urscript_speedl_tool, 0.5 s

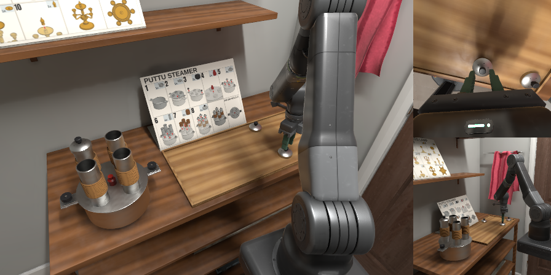R 307 639 748, 0 100 0, 68 0 73, 32. Base. Camera 703, 0 63 78, 100 1 0

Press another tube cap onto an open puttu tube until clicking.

speedl(in_tool([0.001, 0.001, 0.040, 0.00, 0.00, 0.00]), a=5)
rq_move(180)
set_base([0.000, 0.000, 0.000])
